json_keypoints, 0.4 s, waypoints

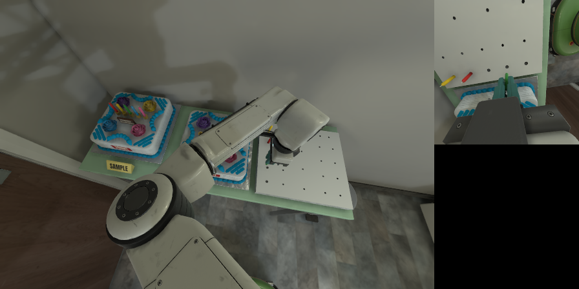R 721 56 75, 0 0 -100, -100 1 0, 8. Base. Head 10 64. Camera 503 206 579, 43 8 -90, 17 -99 0
{"arm": {"points": [721.1, 56.8, 195.2, 735.2, 56.4, 75.2, 707.0, 56.6, 75.2]}, "base": [0.0, 0.0, 0.000], "head": [0.173, 1.116]}

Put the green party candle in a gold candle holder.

{"arm": {"points": [756.2, 166.0, 286.7, 770.1, 165.6, 166.7, 741.9, 165.8, 166.7]}}
